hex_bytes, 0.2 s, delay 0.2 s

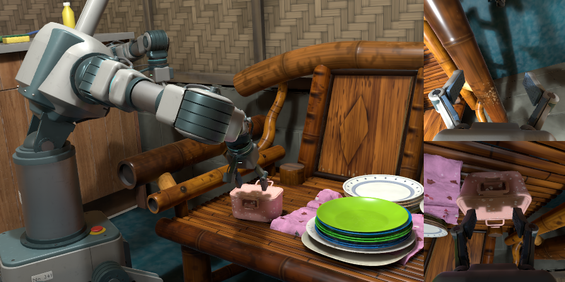R 77 468 1299, 20 89 42, -90 -1 44, 63. L -189 296 1643, 0 100 0, -48 0 88, 96. Base. Camera 577, -2 25 97, 100 7 0

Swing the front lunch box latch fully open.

8C6804810800800800589800800800800800800000800800800
